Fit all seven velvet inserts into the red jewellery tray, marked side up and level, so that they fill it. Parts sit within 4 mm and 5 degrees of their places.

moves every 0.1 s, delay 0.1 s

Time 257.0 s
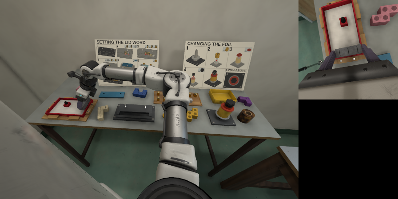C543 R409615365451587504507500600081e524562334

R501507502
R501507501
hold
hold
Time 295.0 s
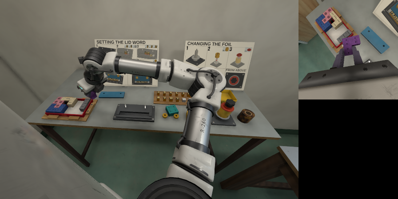C543 R425592358454585525546499589026e538555329

R448501492500480501500
R450507492500481500500
R453515492500482500500
R464524494500486501500
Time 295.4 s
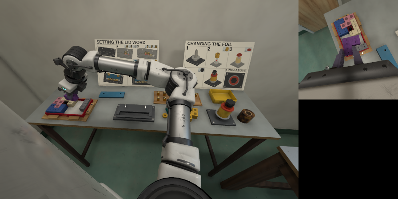C543 R404595354449585510519500598026e520560334

R477530496500491501500
R489531498500495500500
R494528498
R498517500
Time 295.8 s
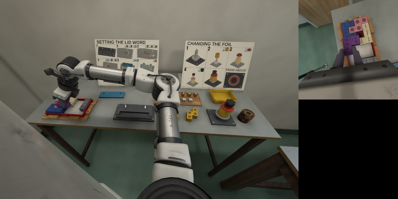C543 R395606353447585503507500600026e515567336

hold
hold
hold
R500502500
R501504500500499500500
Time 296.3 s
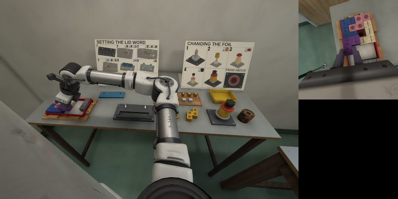C543 R395609353447585504507500600026e515568336

R501506500
R500508501
R500509500
R500509500
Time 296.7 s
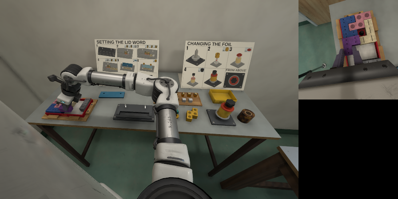C543 R395612353447585503506500600026e515570336

R500509500
R499510500
R499510499500501500500
R499509499
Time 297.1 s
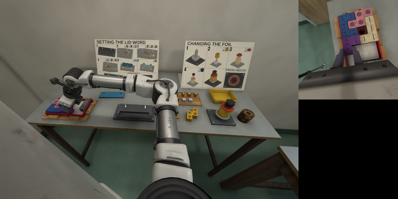C543 R395616353448585503506500600026e515572336

R499505500e501505500
Re500504500
hold
hold
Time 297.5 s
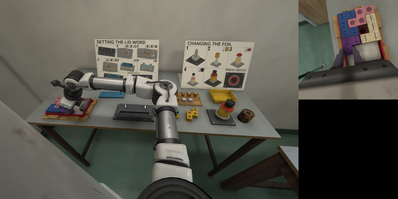C543 R394617352447585503507500600026e515573336

R500501500500500500510
R500501500500500500508
hold
hold
hold
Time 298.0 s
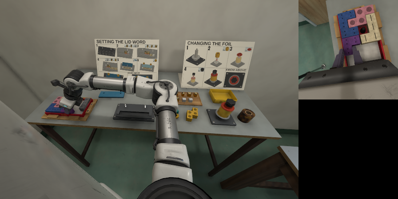C543 R394617352447585503507500600034e515573336

hold
R500498500
R500489500
R501478501
R508465500501503500500
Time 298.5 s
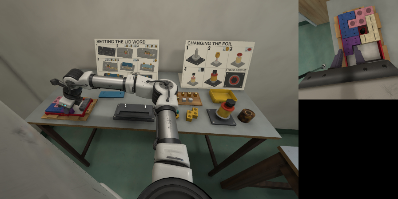C543 R394613353447585504507500600034e515570336

R518459500500506500540
R534463499500511499540
R547475499500515499540
R556488499500517499540
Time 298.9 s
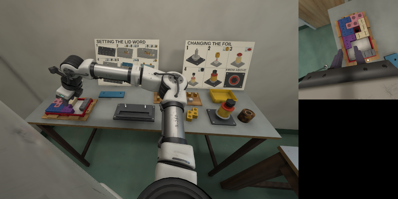C543 R407599352449585512521499598049e526561333

R559496500499518499527
R561500500499519499500e552493481
R561501499499519499500
R561501499499519499500
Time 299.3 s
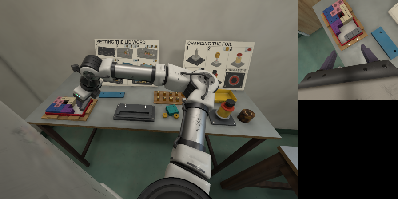C543 R431598352454585524546500589076e548558325

R561501499499519498500
R561500499499519498500
R561500498499519498500
R561501498499519499500
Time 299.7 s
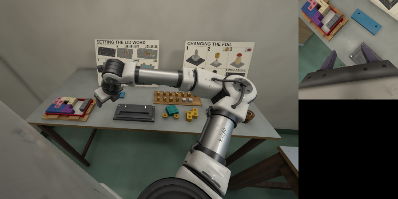C543 R456598351463586534568500573076e566555312

R561501499499519499500
R562501499499519499500
R561501498499519499500
R561500498499519499500
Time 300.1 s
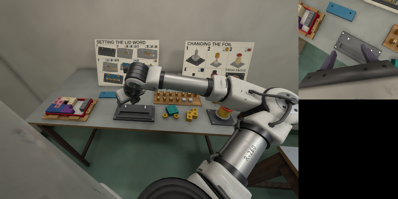C543 R481598350474587542585500553076e581554295

R561500498499519499500
R561500498499519499500
R561500497499519499500
R562500497498519499500e518506455
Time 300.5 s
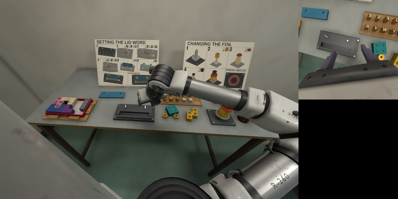C543 R506598349487588546596500528076e591555275

R562500497498519500500
R562500497499519500500
R561500497499519499500
R561501497499519499500
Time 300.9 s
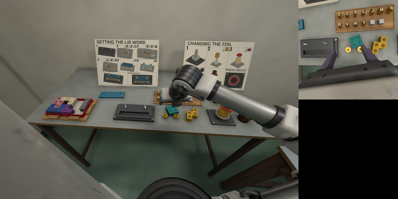C543 R531598347499588547600500502076e596557257

R560504497499519500500
R555512497499518500500
R547521497499515499500
R531527498499510499500
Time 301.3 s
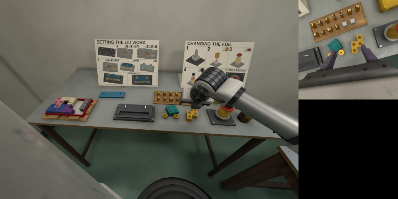C543 R553602346510589544597500478076e597560245

R516527499500505500500
R506518500
hold
hold
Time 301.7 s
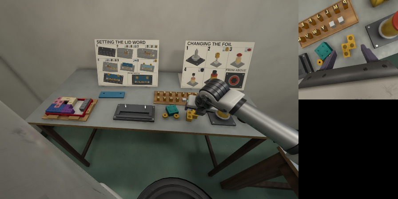C543 R557610345512589544596500473076e598564243

hold
R500507505500500500491
R501514510
R502518512
R502517509
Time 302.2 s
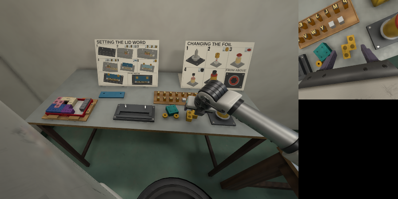C543 R558614348512589543596500474076e598566246

R501516505
R500514502
R500510500
R500505500500500500483
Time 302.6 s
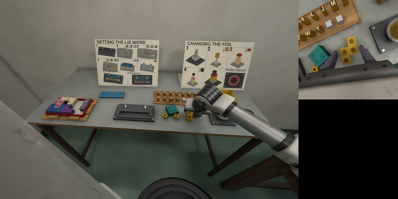C543 R558620350512589543596500474067e598569247

hold
R500502500
hold
hold
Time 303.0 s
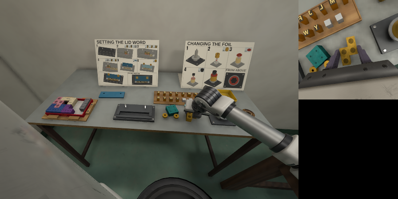C543 R558620350512589544596500474053e598569247

R500492500
R500482500
R499470500
R495463500500499500500
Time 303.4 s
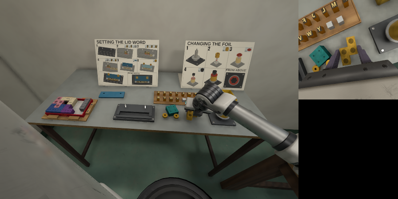C543 R558614350512589543596500473053e598566247

R484458501500495499500
R472459502500491499500
R458469502500487500500
R449482503500483500500
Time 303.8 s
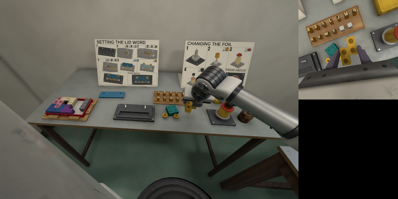C543 R548598351508589545599499484053e596557252

R443493503500482500500
R441498503500481500500
R441500502500481501500
R442500502500481501500e490501539
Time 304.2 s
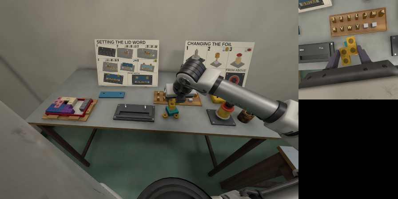C543 R524596352496589545599499510053e594555266

R442500502500481500500e487502543
R441501502500481500500e483499544
R441501502500481500500e480497544
R442500502500481501500
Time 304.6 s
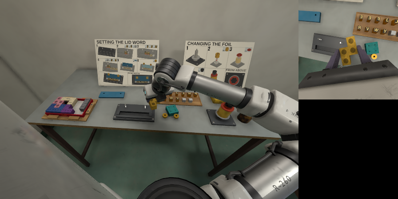C543 R500597353485589542593499536053e588554283

R442499502500481501500
R442500502500481501500
R441500502500481500500
R441500502500482500500
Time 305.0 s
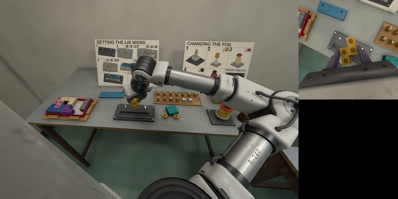C543 R477597354474589536580499560053e576554301

R442499501500482500500
R442500501500481501500
R442500501500481501500
R442500501500481501500
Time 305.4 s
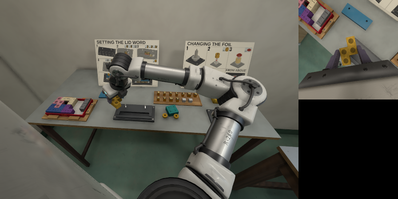C543 R453597355465590528562500579053e561554316

R443499501500481500500
R443500501500482500500e454509527
R443500501501482500500
R443501501501481501500
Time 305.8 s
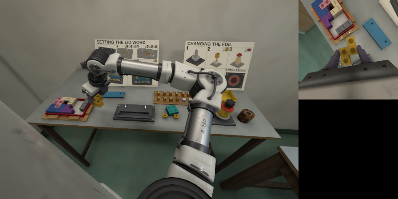C543 R429597355460590517539500592053e541557328

R443502501500481501500
R445506500500482501500
R454513500500485500500
R466520501500489500500
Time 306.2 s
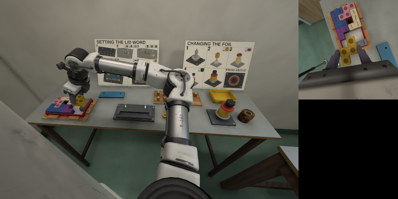C543 R408600356456590506515500599053e521561334

R480524501500494501500
R490524501501497501500
R496516500
R499506500500499500500
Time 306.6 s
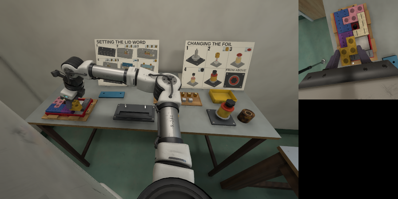C543 R402609356456590504508500600053e516566335

hold
hold
R500503500
R500506500
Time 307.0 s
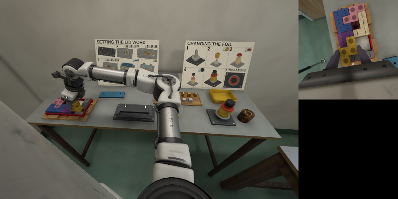C543 R402609356456590504508500600053e516566336

R500509500
R500508500
R500508500
R500508500
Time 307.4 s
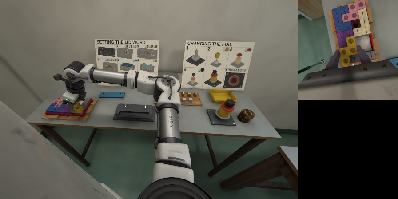C543 R402613356456590504508500600053e517568336

R500509500
R500508499
R500508499
R500507499
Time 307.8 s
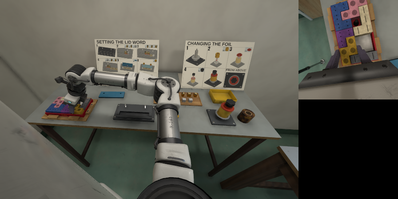C543 R402616356456590504508500600053e517569336

R500505500
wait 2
R500501500500500500510
R500501500500500500509
hold
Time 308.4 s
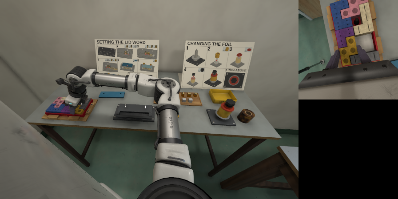C543 R402617356455589504508500600053e517570336

hold
hold
hold
R500494500
R500485500
